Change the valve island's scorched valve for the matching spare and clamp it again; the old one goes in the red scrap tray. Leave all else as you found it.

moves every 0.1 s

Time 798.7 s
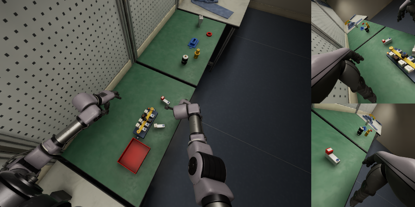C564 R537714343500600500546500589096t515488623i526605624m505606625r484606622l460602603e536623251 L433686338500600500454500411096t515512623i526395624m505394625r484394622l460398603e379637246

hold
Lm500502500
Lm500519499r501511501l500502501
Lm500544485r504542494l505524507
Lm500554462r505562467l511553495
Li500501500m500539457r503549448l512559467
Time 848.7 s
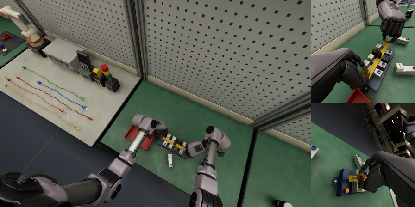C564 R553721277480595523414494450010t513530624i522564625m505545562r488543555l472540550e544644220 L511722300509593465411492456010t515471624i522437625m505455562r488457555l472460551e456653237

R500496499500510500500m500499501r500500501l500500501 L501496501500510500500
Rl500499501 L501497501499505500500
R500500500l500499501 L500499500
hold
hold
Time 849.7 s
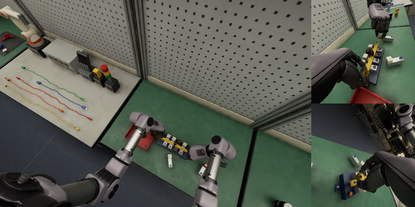C564 R554718271487596525403493476010t515529624i522564626m505544563r488543556l472540551e541651205 L504718296502595470403495478010t515471624i522437625m505455562r488457555l472460551e451654234

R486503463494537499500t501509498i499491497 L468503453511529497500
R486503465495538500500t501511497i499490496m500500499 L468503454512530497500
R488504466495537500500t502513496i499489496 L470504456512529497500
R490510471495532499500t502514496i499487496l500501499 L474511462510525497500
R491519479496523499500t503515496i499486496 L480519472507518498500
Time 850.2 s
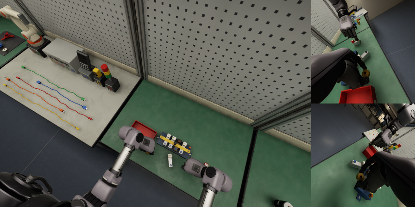C564 R548720253503598517409495541009t514530624i522564625m505544563r488543556l472540551e526653175 L488720273497600491404500528010t515471624i522437625m505455562r488457555l472460551e443653215

R495528488498515500500i499486495 L488529484504512499500
R498536494499507500500r500500499 L495537492502506500500
R500537498m500501500 L499537498
R500533500500501499500 L500533500
R500525500 L500525501
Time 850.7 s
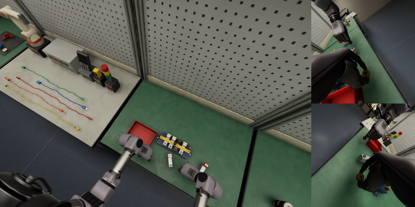C564 R547738249505599514416497554009t513530624i522563625m505545563r488543555l472541551e526653174 L485738269497600496408499538010t515471624i522437625m505455562r488457555l472460551e441653217

R500517500 L500518500
R500509500t504514496i499487496 L500509500
Rt503509498i499492498 L500504500
Rt503506499i500495499 L500500500
Rm500499501r500500501l500499501
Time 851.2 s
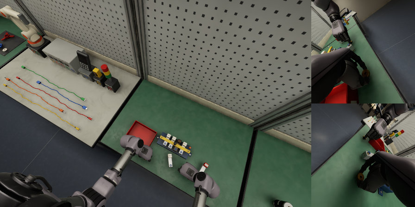C564 R547742249506599514416497554010t514529624i522564625m505545563r488543555l472541551e527654175 L485743268497600496408499538010t515471624i522437625m505455562r488457555l472460551e442653219

R500500500t501505499 Lt504487496i499513495
Rt500503499i500497499 Lt501494498i499506498
Rt499500500i500500499m500501499r500500499l500501499 Lt499500500i500499500
Ri500501500 L500500500t499500500
Rt500499500 Lt500501500i500499500
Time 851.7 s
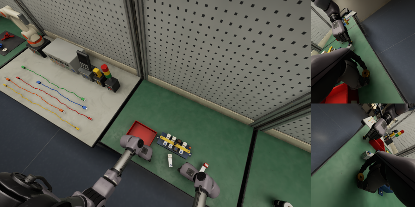C564 R547742249506599514416497554012t514528624i522565625m505545563r488543555l472541551e527654175 L485743269497600496408499538013t514472624i522435625m505455562r488457555l472460551e442653219

Ri500501500
Rt500498500i500502500 Lt501502500i500498500
Rt500494500i500505500m500499502r500499502l500499501 Lt501505500i501495500m500501502r500501502l500501501
Rt501494500m500498506r500499505l501498505 Lt500505500m500501505r500501505l500501504
Rt501496500m500498507r500499505l501497506 Lt500504500i500496500m500500506r500501506l501502505
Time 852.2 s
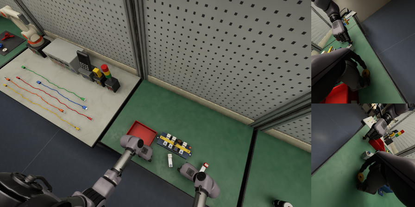C564 R547742249506599514416497554019t514523624i523570625m505544565r488542557l472539552e527654175 L485743269497600496408499538019t515477624i523430625m505456565r488458558l472461553e442653219

Rm500499507r500499505l501498506 Lm500500506r500501506l500502505
R500493500i500501500m500500505r500499505l500499504 L500492500m500500506r500501505l500501504
R500484500m500500504r500499505 L500481500m500501505r500501504
R501476500 L498473505500496500500l500500502
R504470500499502501500l500500501 L495470513500490500500
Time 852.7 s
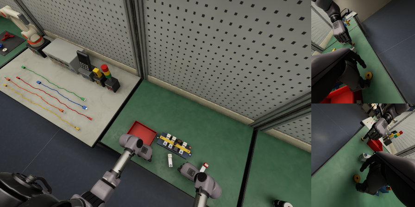C564 R547736249506599514416497554021t515521624i523572625m505543574r489540565l473537559e525653173 L485736269497600496407499536022t515479624i523428625m505456574r489460566l473462559e441653216

R510466499499506502500 L491473526501481500500
R517464498498509502500 L487479537501472501500
R522464496497511502500 L485483543501467500500
R525463497497513502500 L484483547501464500500
R524465497496513502500 L485483546501465500500
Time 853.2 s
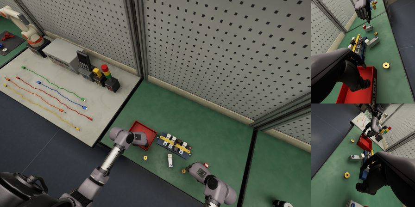C564 R556718248505599510426497567021t515521624i523572625m505543574r489540566l473537559e528653166 L478725288498600496401498488022t515479624i523428625m505457574r489460566l473462560e429653218

R526463496496514503500 L485483547502464500500
R525464497497514503500 L485483547502464500500
R525465496497513502500 L485484546502464501500
R523467497497512502500 L485484545502466501500
R522469498497511502500 L486485543502468501500
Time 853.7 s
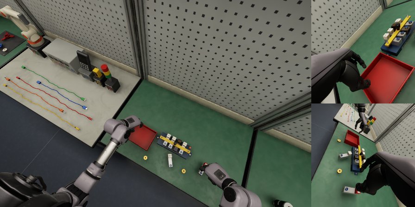C564 R569698246502600503445499583021t515521624i523572625m505543574r489540566l473537559e541651158 L470715313501600498429499430022t515479624i523428625m505457574r489460566l473462560e425653223

R518475498498509502500 L488487536502473501500
R513481498498507501500 L491491527502479501500
R507490498499504501500 L495495514501488501500
R502496500 L498499506501495501500
R501499500
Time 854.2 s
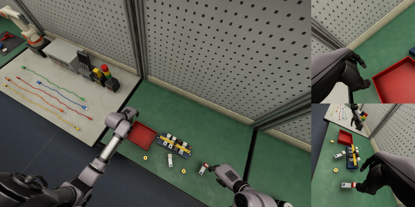C564 R575690245500600500454500589021t515521624i523572625m505543574r489540566l473537559e550650154 L466711325500600500454500411022t515479624i523428625m505457574r489460566l473462560e428654228

hold
hold
Lt500502501i500497501m500500502
Lt500510502i501488502m500498516
Lt500522501i502478501m500484537
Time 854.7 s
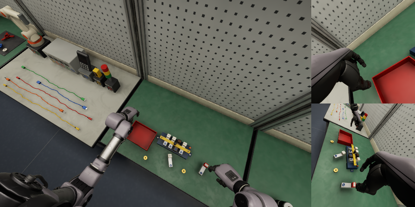C564 R575690245500600500454500589021t515521624i523572625m505543574r489540566l473537559e550649154 L466711325500600500454500411033t515485626i523420627m505456585r489460566l473462560e428654228

Lt500528498i502476499m500452545
Lt500523497i502480497m500442531
Li501488497m500461511
Lm500480501
hold
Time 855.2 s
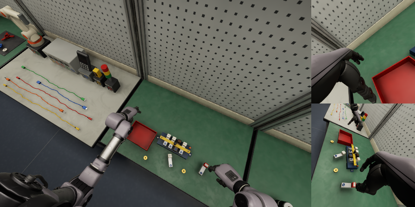C564 R575690245500600500454500589021t515521624i523572625m505543574r489540566l473537559e550649154 L466711325500600500454500411096t515512623i526395624m505396625r489460566l473462560e428654228

hold
B500496500
B500488500
L501500499 B499475500
B499464500
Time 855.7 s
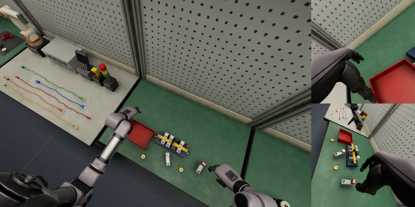C563 R577690245500600500455500589021t515521624i523572625m505543574r489540566l473537559e549649156 L469711327500600500452500412096t515512623i526394624m505394625r489460566l473462560e428653232

B499453500
B499446499
B499438499
R501500499 B499434499
B499433500
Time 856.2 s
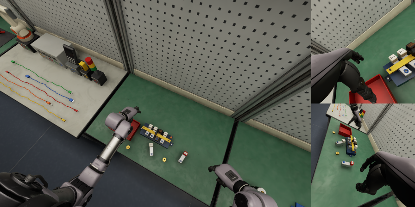C564 R573685243500600500455500589021t515521624i523572625m505543574r489540566l473537559e544644154 L464706324500600500453500412096t515512623i526394624m505394625r489460566l473462560e423649229

B499433500
B499436500
B498439500
B498446499
B499455499
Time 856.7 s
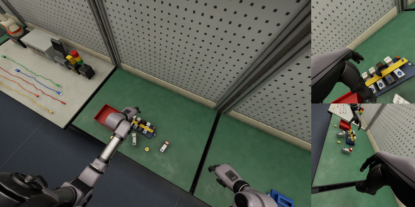C564 R575690245500600500454500589021t515521624i523572625m505543574r489540566l473537559e548650156 L467711326500600500453500412096t515512623i526394624m505394625r489460566l473462560e426654230

B500465500
B500475500
B500487500
hold
hold
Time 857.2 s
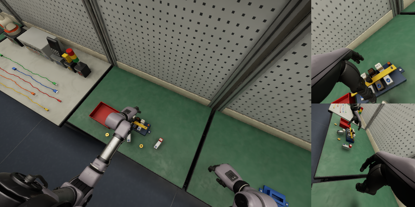C564 R568689245500600500455500589021t515521624i523572625m505543574r489540566l473537559e543649155 L460711326500600500453500412096t515512623i526394624m505394625r489460566l473462560e421653229

hold
hold
hold
hold
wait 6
L495502502t500493501i499508501m500503500
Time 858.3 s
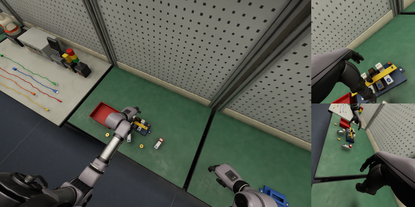C564 R574690244500600500454500589021t515521624i523572625m505543574r489540566l473537559e550650154 L465712324500600500454500411096t515512623i526394624m505394625r489460566l473462560e427654227

L492503504t500489501i499511501m500506500
L493502503t500488501i499512501m500509500
Lt500489500i499510500m500510500
Lt500489500i499510500m500511500
Lt500489500i499510500m500511500
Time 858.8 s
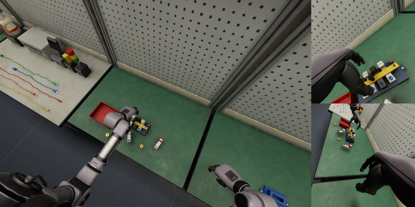C564 R574690244500600500454500589021t515521624i523572625m505543574r489540566l473537559e550650154 L463712325500600500454500411071t515495624i524412625m505407625r489460566l473462560e425654228

Lt500489500i499511500m500511500
Lt500489500i499511500m500511500
Lt500490500i499511500m500511500
Lt500491500i500505500m500510500
Lt500493500i500505500m500510500
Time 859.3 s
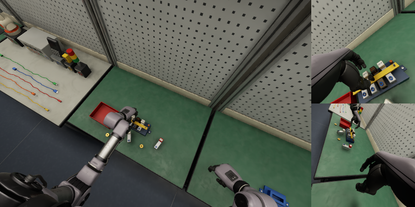C564 R574690244500600500454500589021t515521624i523572625m505543574r489540566l473537559e550650154 L463712325500600500454500411038t515479624i523428625m505425625r489460566l473462560e425654228

Lt500498500i500504500m500505500
Li500501500m500501500
L500502500t500495499i500503499m500503499l500500499
L500507500t500498500i500501500m500502500l500501500
L500511500t500494499i500503500m500503499r500500499l500500499
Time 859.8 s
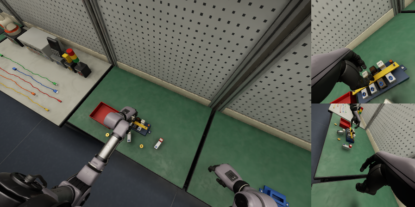C564 R574690244500600500454500589021t515521624i523572625m505543574r489540566l473537559e550650154 L463714325500600500454500411027t515473624i522433625m505432625r489460566l473463559e425654229

L500513500t500501500i500500501m500501500r500500501l500500501
L500513500i500499500
L500512500m500499501r500500501
L500511500t500500501i500503500m500501501
L500510500t500496500i500505500m500505500
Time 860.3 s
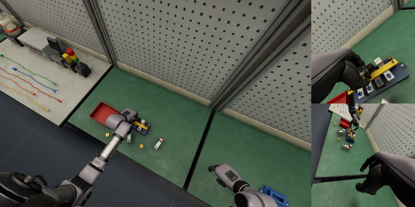C564 R574690244500600500454500589021t515521624i523572625m505543574r489540566l473537559e549650154 L463720325500600500454500411027t515474624i522433625m505432626r489460567l473463560e427654229

L500509500m500506500
Lt500495500i500505500m500506500
L500501500500499500500i500505500m500505500
L500500500t500497500i500505500m500506500
Lt500501500i499505500m500506500
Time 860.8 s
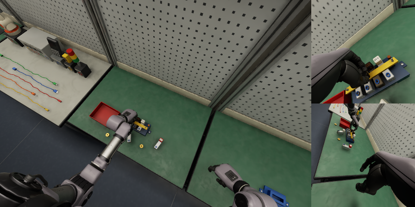C564 R574690244500600500454500589021t515521624i523572625m505543574r489540566l473537559e550650154 L463722325500600500454500411014t515469625i522441626m505441626r489460567l473463560e427654230

Lt500498499i500501499m500501499
Lt501490497i500503498m500503497r500500498l500500498
L500499499t502481494i500506497m500506496r500500497l500500497
L500493500t502479493i499509497m500509496r500500497
L501486501t502481494r500500497l500500497
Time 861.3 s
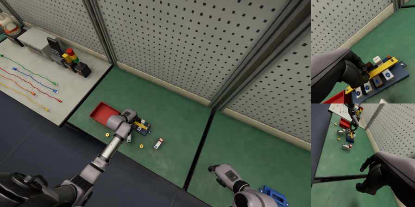C564 R574690244500600500454500589021t515521624i523572625m505543574r489540566l473537559e550650154 L463721325500600500454500411010t515467624i521442625m505442625r489460564l473463557e427654229

L501478502t502482494i499510497m500510496r500500497
L503474506m500510495r500500497l500500498
L510480520r500500497l500500498
L518489534
L523495544r500499497l500499498
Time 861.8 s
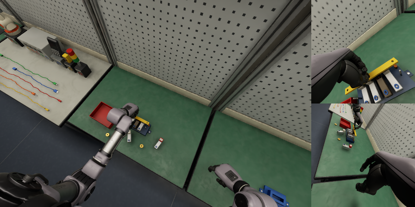C564 R574690244500600500454500589021t515521624i523572625m505543574r489540566l473537559e550650154 L467712333500600500455500411010t515466624i521442625m505442625r489460559l473463554e430654236

L524500545
L521504540
L518510534501500500500r500499499l500499498
L512520522
L506529510
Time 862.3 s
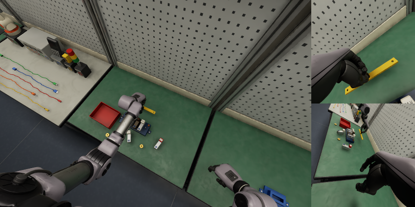C564 R574690245500600500454500589021t515521624i523572625m505543574r489540566l473537559e549650154 L477716352500600500454500411010t515467624i521442625m505442625r488458557l472461551e443651255

L501536502r500499499l500499500
L500537500
L500533500
L500528500
L500520500
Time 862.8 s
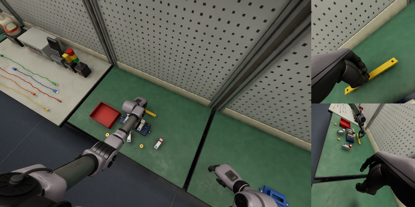C564 R574690244500600500454500589021t515521624i523572625m505543574r489540566l473537559e549650154 L477734353500600500454500411010t515467624i521442625m505442625r488457556l472460551e448649262

L500513500
L500507500
hold
hold
Lt501483494m500509496
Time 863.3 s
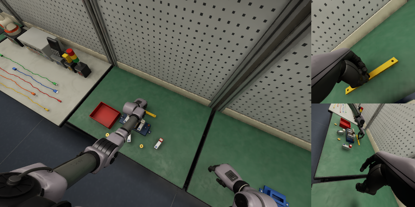C564 R574690244500600500454500589021t515521624i523572625m505543574r489540566l473537559e550650154 L477737353500600501454501411010t515467624i521442625m505442625r488457556l472460551e449648265

Lt501492497i500504498m500504498
Lt501500500i500499500m500501500
Lt500501500m500499500
Li500499500
Lm500499500
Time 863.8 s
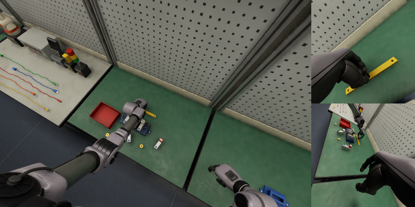C564 R574690244500600500454500589021t515521624i523572625m505543574r489540566l473537559e550650154 L477737353500600501454501411014t515469624i522440625m505440626r488457556l472460551e449648265

Lt500501500i500499500m500498500
Lt500505500i501494500m500494500r500500501l500500501
Lt500509500i501491500m500490499r500501505l500501504
Lt500507500m500493500r500503506l500501504
Lt500502500r500502507l500501505
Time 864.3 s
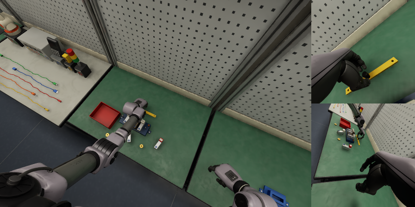C564 R574690244500600500454500589021t515521624i523572625m505543574r489540566l473537559e550650154 L477737353500600501454501411031t515477624i522431625m505431625r489460561l473461555e449648265

Lr500501505l500501504
Ll500501503
L500493500r500500502l500501502
L500482500
L499471500
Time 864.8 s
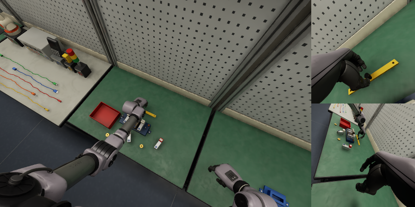C564 R574690244500600500454500589021t515521624i523572625m505543574r489540566l473537559e550650154 L477732353500600501454501411030t515476624i522431625m505431626r489460566l473462559e448649262

L500463500
L499462497
L497466492t500501500i500499500m500499500
L493476480t500503500i500497500m500497500
L489488466
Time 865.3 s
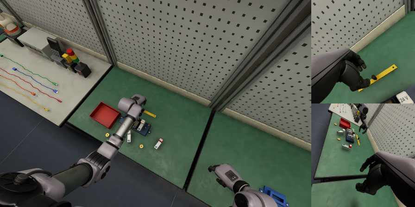C564 R574690245500600500454500589021t515521624i523572625m505543574r489540566l473537559e550650154 L475716347500600501455501411034t515477624i523429625m505429626r489460566l473462559e441653252

L487497456
L486500454
L489501462
L491501472
L495501484
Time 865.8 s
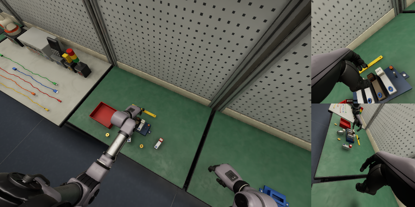C564 R574690244500600500454500589021t515521624i523572625m505543574r489540566l473537559e550650154 L469715328500600501455501411036t515479624i523428625m505428626r489460566l473462559e433655232

L498501494
hold
hold
L500500500
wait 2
L502509503
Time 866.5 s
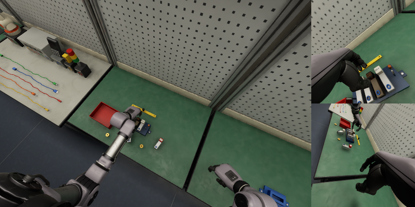C564 R574690244500600500454500589021t515521624i523572625m505543574r489540566l473537559e550650154 L469715327500600501454501411036t515479624i523428625m505428626r489460566l473462559e433655230

L503519506
L503522506
L502519504t500498500i500502500m500502500
L501517502t500495500i500505500m500506500
L500514500
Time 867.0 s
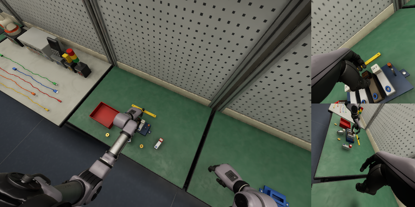C564 R574690245500600500454500589021t515521624i523572625m505543574r489540566l473537559e549650154 L470725330500600501454501411032t515477624i523430625m505430626r489460566l473462559e435655234

L500509499t500496500i500505500m500506500
Lt500497500i500505500m500506500
Lt500497500i500505500m500506500
Lt500496500i500505500m500500499
Lt500496500i499505500m500499499
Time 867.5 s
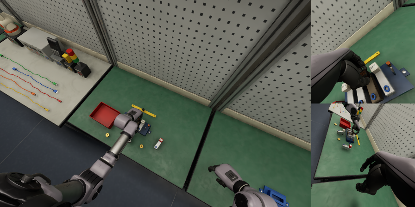C564 R574690245500600500454500589021t515521624i523572625m505543574r489540566l473537559e549650154 L470727329500600501454501411020t515472624i522437626m505437626r489460566l473462559e436655235

Lt500497499i500502499m500505498
L500499500t501491497i500505498m500508498r500500498l500500498
L500494500t501485495i499509497m500510497r500500497
L500486500t501484495r500500497l500500497
L500475500t501483495m500509497r500500497
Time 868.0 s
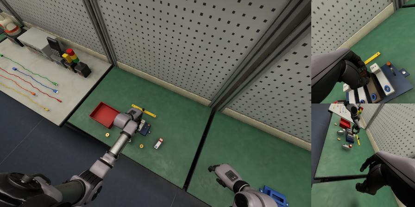C564 R574690244500600500454500589021t515521624i523572625m505543574r489540566l473537559e550650154 L470725329500600501454501411018t515471624i522439625m505439625r489460563l473462557e435655234

L499466500499500500500t502483495r500500497l500500498
L496463501r500500497l500500498
L491464503r500499497l500500498
L477474508
L463485512r500499497l500499498
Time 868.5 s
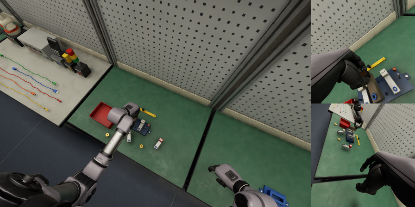C564 R574690244500600500454500589021t515521624i523572625m505543574r489540566l473537559e550650154 L466708331500600500455500411018t515471624i522439625m505439625r488459558l473462554e428654233

L452494515
L448498516
L447500516r500499499l500499499
L446500517501500500500
L446500517
